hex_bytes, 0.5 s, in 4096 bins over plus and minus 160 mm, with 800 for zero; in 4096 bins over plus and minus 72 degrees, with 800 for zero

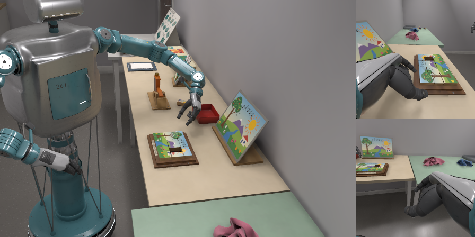R -339 701 939, 19 82 54, 94 0 -33, 34, tips 15 13 124, 15 80 126, 6 44 74. L 50 760 1426, -57 74 -35, -51 1 86, 41, tips 15 -8 124, 15 -85 125, 7 -44 74. Base. Camera 842, 1 47 88, 100 -3 0

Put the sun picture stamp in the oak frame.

800800800800800800A6D8008008008008008008008008004FFC845239456FE65B91D800800800800800800800800800800800800
